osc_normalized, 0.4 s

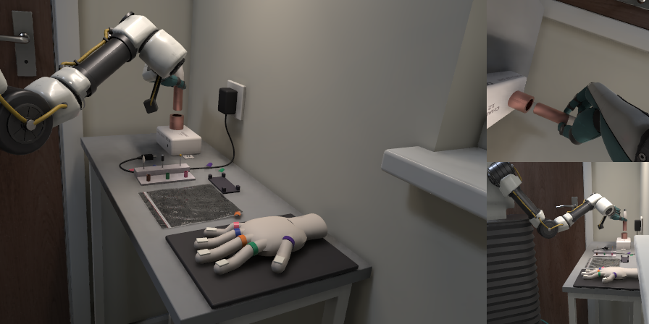R 687 -135 160, 92 -1 -39, 1 100 0, 9, tips 15 30 124, 15 62 126, 7 45 63, -10 42 56, -22 42 51. Base. Camera -149 -781 345, 83 44 -34, 49 -87 9

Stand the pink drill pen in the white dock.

[-0.004, 0.003, -0.016, 0.000, 0.000, 0.000, 1.00, 0.000, 0.000, 0.000, 0.000, 0.000, 0.000, 0.000, 0.000, 0.000, 0.000, 0.000, 0.000, 0.000, 0.000, 0.000, 0.000, 0.000, 0.000]
